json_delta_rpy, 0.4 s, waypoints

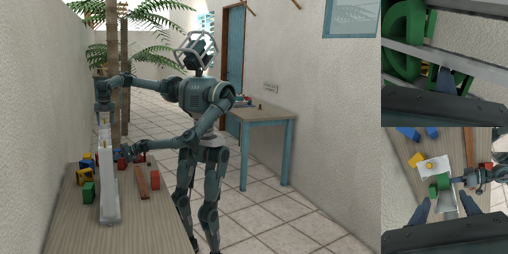R 566 -211 409, 0 -2 -100, -86 51 -1, 64. L 563 -187 199, 83 -48 -30, 26 -17 95, 0. Base. Camera 1431 1316 865, -68 -68 -27, -70 71 0

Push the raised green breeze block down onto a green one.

{"right": {"position": {"x": -53.3, "y": 45.6, "z": 6.3}, "rotation": {"roll": 0.0, "pitch": -0.1, "yaw": 19.9}}, "left": {"position": {"x": -0.7, "y": 0.3, "z": -46.8}}, "base": {"forward": 0.0, "left": 0.1, "turn_left": 0.0}}
